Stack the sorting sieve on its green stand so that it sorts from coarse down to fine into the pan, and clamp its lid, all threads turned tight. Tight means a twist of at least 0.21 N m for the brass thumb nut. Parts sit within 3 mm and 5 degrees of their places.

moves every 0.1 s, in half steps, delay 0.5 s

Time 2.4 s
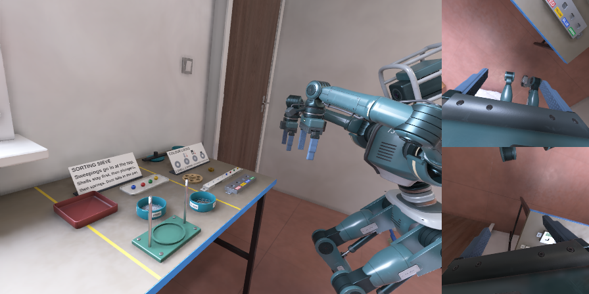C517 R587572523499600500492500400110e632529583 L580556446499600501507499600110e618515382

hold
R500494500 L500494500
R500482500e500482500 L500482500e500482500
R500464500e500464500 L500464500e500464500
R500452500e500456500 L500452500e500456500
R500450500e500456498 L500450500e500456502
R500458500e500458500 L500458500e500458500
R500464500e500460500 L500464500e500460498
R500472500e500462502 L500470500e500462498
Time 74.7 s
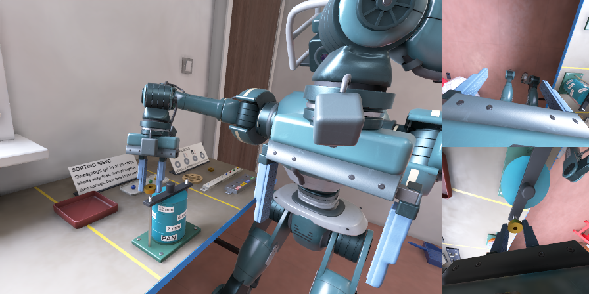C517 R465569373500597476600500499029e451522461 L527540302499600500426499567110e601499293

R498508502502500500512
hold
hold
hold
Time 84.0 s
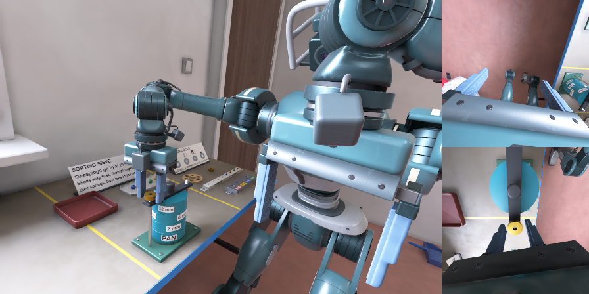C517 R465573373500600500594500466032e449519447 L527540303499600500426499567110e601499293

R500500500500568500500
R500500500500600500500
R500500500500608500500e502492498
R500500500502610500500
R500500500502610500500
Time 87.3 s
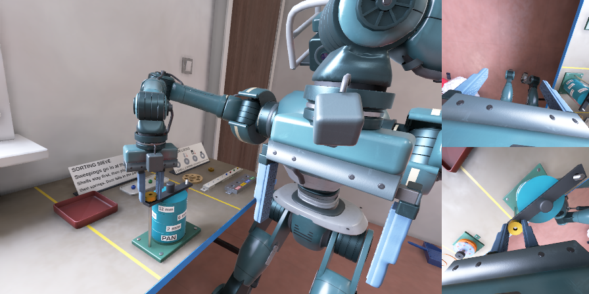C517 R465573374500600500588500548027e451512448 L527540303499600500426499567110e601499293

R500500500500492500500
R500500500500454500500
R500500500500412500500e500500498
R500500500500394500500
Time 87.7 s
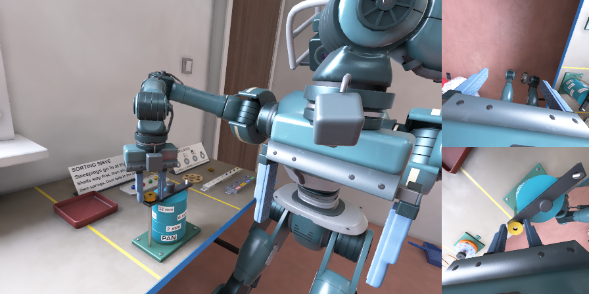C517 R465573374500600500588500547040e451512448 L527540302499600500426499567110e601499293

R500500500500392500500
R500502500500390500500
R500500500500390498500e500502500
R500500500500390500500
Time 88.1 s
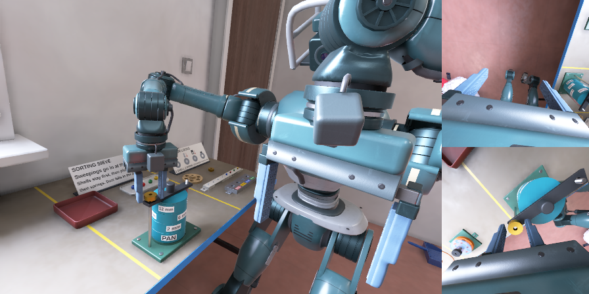C517 R465573374500600500580500560040e450512448 L527540302499600500426499567110e601499293

R500500500498392500500
R500500500500390500500
R500500500500390500500e500502498
R500500500500390500500
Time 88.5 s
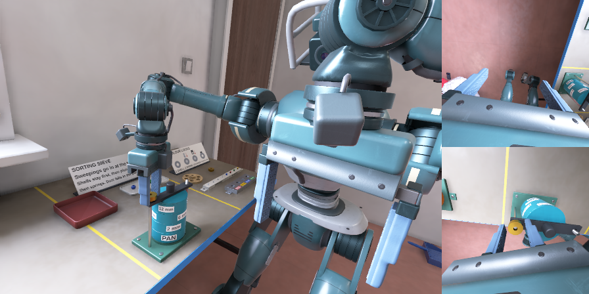C517 R465573374500600500500500600040e450513447 L527540303499600500426499567110e601499293

R500500500498390498500
R500500500498392498500
R498500500500392500500e500500500
R500500500500390500500
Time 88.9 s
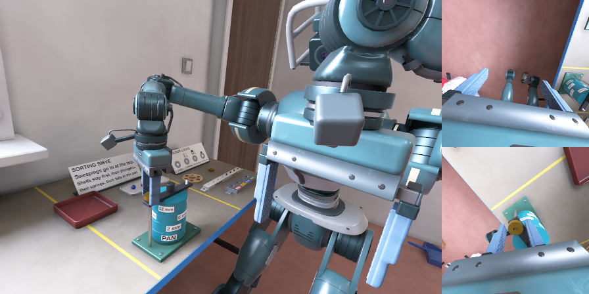C517 R465573374500600500433500574040e450515447 L527540303499600500426499567110e601499293

R500500500500390500500
R500500500500390500500
R500500500498390500500e500500502
R500500500498392498500
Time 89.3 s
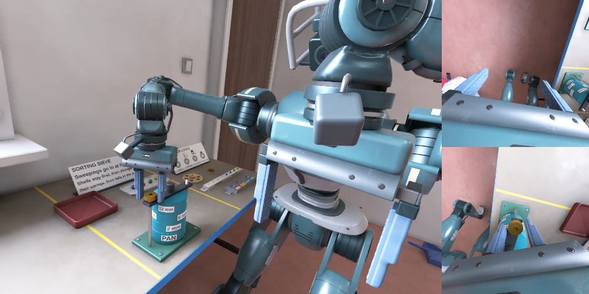C517 R465573374500600500401500490040e450516448 L527540303499600500426499567110e601499293

R500500502500390500500
R500500500500390500500
R500500500500390500500
R500500500500390500500e500500498
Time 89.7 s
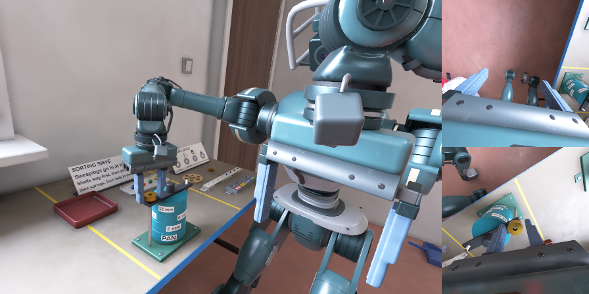C517 R465573374500600500433500426040e450517447 L527540303499600500426499567110e601499293

R500500500500390500500
R500500500500390500500
R500502500500398500500
R500500500500436500500
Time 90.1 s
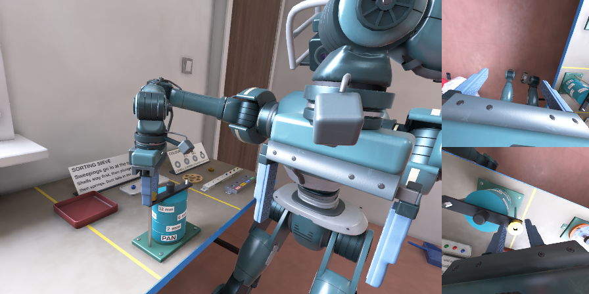C517 R465573374500600500520500402040e450518448 L527540303499600500426499567110e601499293

hold
hold
R500500500500500500482
hold
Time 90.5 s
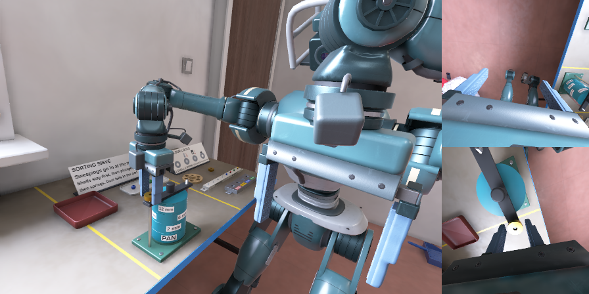C517 R465573374500600500581500441040e450519447 L527540302499600500426499567110e601499293

hold
hold
hold
hold
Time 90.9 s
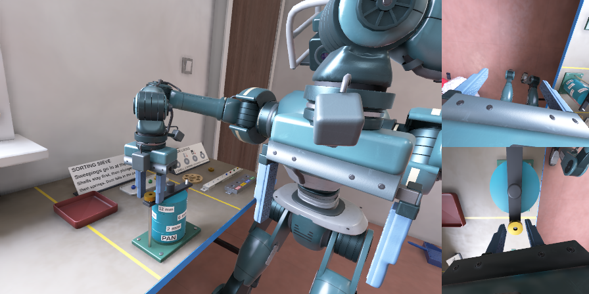C517 R465573374500600500594500466040e449519447 L527540302499600500426499567110e601499293

R500500500500508500500
R500500500500548500500e500492504
R500500500500588500500
R500500500500604500500
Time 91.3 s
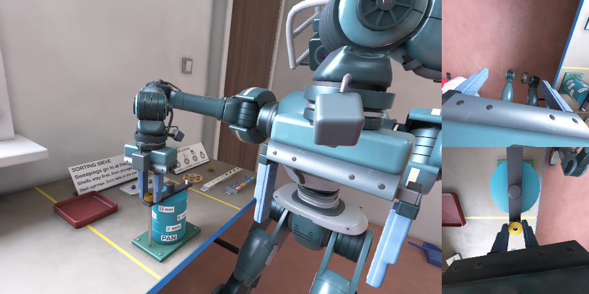C517 R465573374500600500594500466027e449519447 L527540302499600500426499567110e601499293

R500500500500610500500e502494498
R500500500500610500500
R500500500500610500500
R500500500500610500500
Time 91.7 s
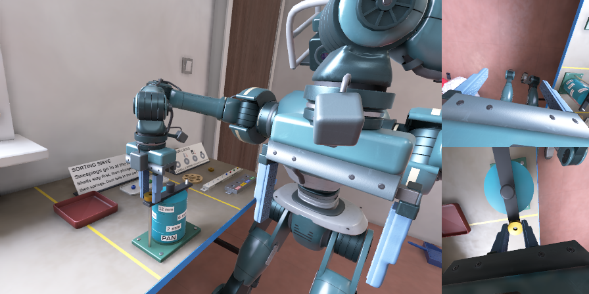C517 R465573374500600500583500444027e450519447 L527540302499600500426499567110e601499293

R500500500502610500500e500492500
R500500500502610500500
R500500500502608500500
R500500500502610500500
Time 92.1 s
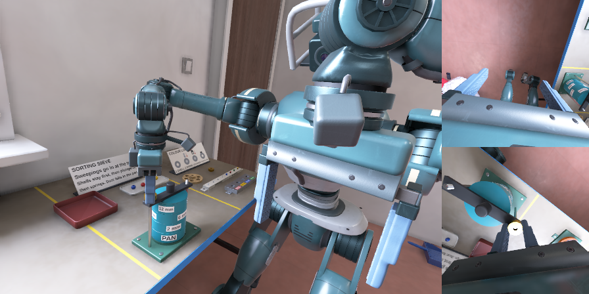C517 R465573374500600500514500401027e450518448 L527540302499600500426499567110e601499293

R500500500502610500500e502488498
R500500500502610500500
R500500500502610500500
R500500500500610500500
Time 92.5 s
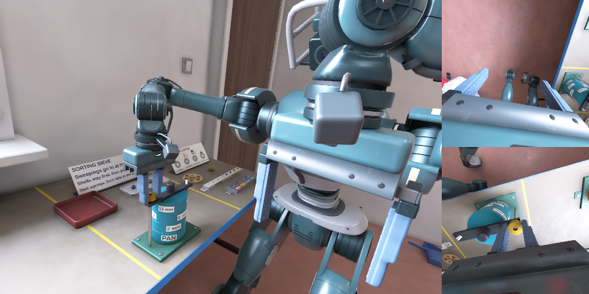C517 R465573374500600500436500423027e450517448 L527540303499600500426499567110e601498293

R500500500500610500500
R500500500502610500500e502490496
R500500500502610500500
R500500500500610500500
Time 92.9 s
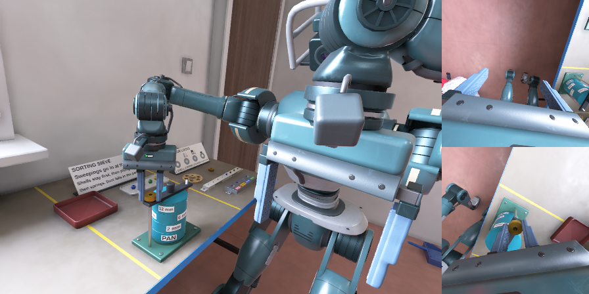C517 R465573374500600500400500506027e450515448 L527540302499600500426499567110e601499293

R500500500502610500500
R500500500502608500500
R500500500502610500500e502490498
R500500500502610500500
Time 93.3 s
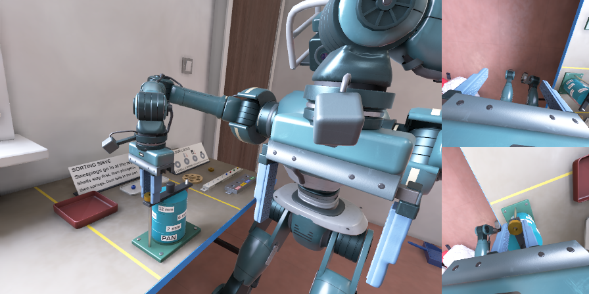C517 R465573374500600500438500578027e450514448 L527540303499600500426499567110e601499293

R500500500502610500500
R500500500502610500500
R500500500502602500500e502490496
R500500500502564500500
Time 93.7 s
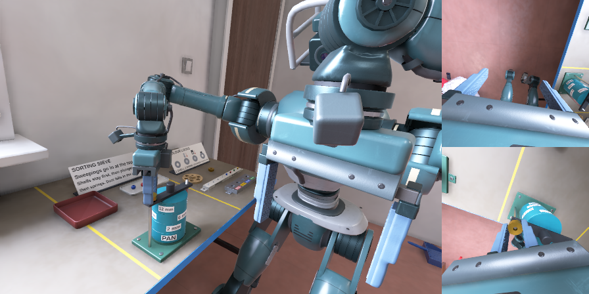C517 R465573374500600500506500600027e450514448 L527540303499600500426499567110e601499293

hold
hold
hold
R500500500502500500513
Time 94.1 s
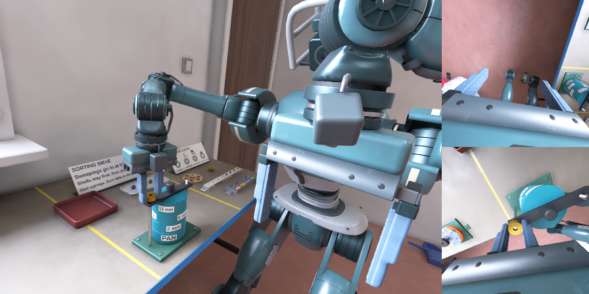C517 R465573374500600499583500555027e451512448 L527540303499600500426499567110e601499293

hold
hold
hold
R500500500500476500500
R500500500500430500500
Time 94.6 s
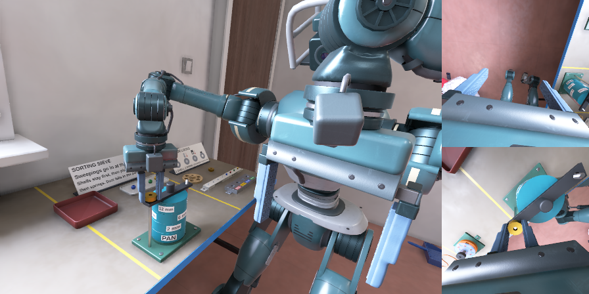C517 R465573374500600500588500547027e451512448 L527540303499600500426499567110e601498293

R500500500498400500500
R500500500498392500500e500504502
R500500500500390500500
R500500500500390500500
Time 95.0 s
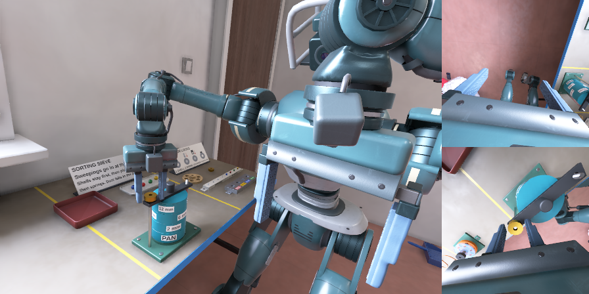C517 R465573374500600500587500549040e451512447 L527540303499600500426499567110e601498293

R500500500500390500500
R500500500500390500500e500500498
R500500500500392500500
R500500500500390498500
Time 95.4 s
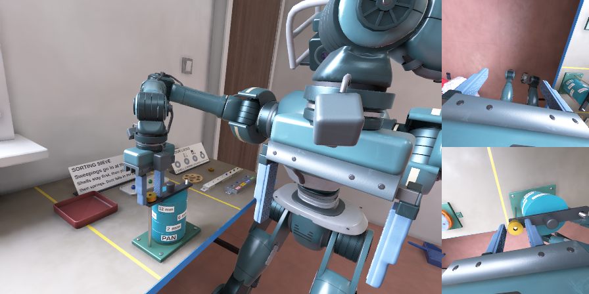C517 R465573374500600500541500591040e450513448 L527540302499600500426499567110e601499293

R500500500500390498500
R500500500498390500500e500502502
R500500500498392500500
R500500500500392500500
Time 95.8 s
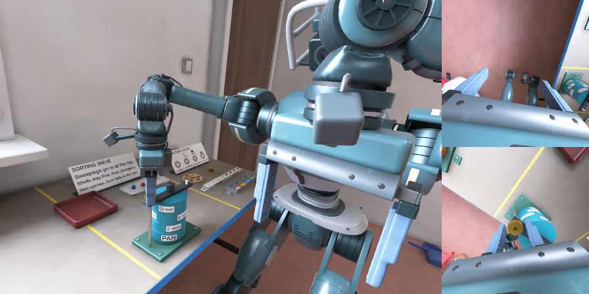C517 R465573374500600500459500591040e450514447 L527540303499600500426499567110e601499293

R500500500500390500500
R500500500500390500500e500502498
R500500500500390500500
R500500500498390498500
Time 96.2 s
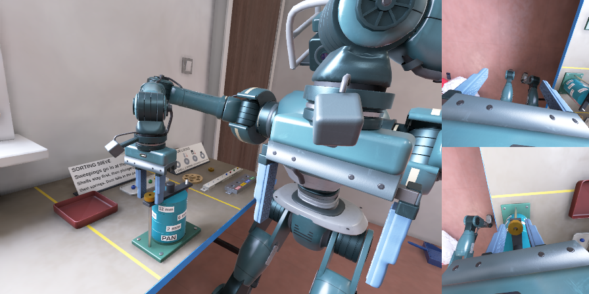C517 R465573374500600500405500531040e450515448 L527540302499600500426499567110e601499293

R500500500500390498500
R500500500500390500500e500500498
R500500500498390500500
R500500500498390500500
